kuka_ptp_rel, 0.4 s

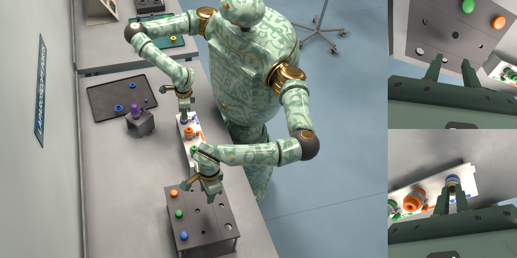R joints 103 21 -101 124 -121 96 -75, 344 -42 139, 0 0 -100, -51 -86 0, 14. L joints 110 56 -95 86 134 -116 -124, 537 362 231, 0 0 -100, -23 -97 0, 40. Torso joints 285. Base. Camera 920 810 1254, -38 -52 -76, -80 59 0

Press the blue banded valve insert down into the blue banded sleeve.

R: PTP_REL {A1 2.12, A2 0.31, A3 1.85, A4 0.87, A5 2.28, A6 1.48, A7 -0.50}
L: PTP_REL {A1 0.10, A2 0.29, A3 -0.02, A4 0.54, A5 -0.02, A6 0.04, A7 0.23}
